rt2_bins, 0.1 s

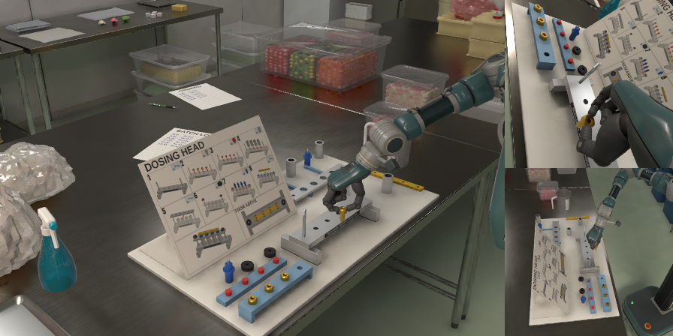R 447 -271 111, 0 1 -100, 86 51 1, 7, tips 18 31 107, 18 61 108, 6 45 63, -10 42 56, -22 41 51. Base. Camera 117 928 861, 39 -80 -45, -90 -43 -1

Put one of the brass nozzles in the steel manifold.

0 131 110 129 127 128 130 255 128 128 128 128 128 128 128 128 128 128 128 128 128 128 128 128 128 128
